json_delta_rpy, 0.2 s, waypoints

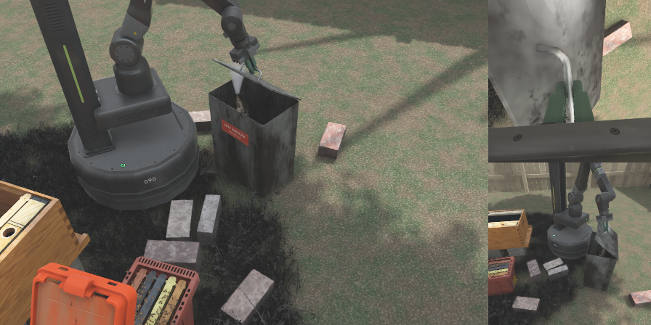R 491 -214 552, 33 -6 -94, 89 35 29, 8. Camera -116 -1586 1471, 27 67 -69, 92 -40 -2

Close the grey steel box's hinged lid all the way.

{"arm": {"position": {"x": -15.7, "y": -7.1, "z": -13.9}, "rotation": {"roll": 3.5, "pitch": -3.6, "yaw": 0.9}, "grip": 0.06}}
